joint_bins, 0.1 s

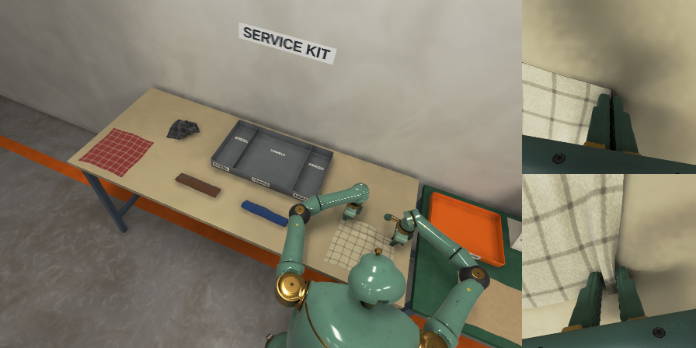R joints 123 28 -107 85 -106 99 -62, 600 -149 13, -2 0 -100, 100 -8 -2, 18. L joints 109 16 -82 70 131 -123 2, 628 93 28, -2 1 -100, 100 -7 -2, 2. Torso joints 156. Base. Camera -253 277 1287, 59 18 -78, 37 -93 7

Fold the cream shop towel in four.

128 129 128 129 128 128 129 36 128 128 128 128 128 128 128 0 128 128 128 128
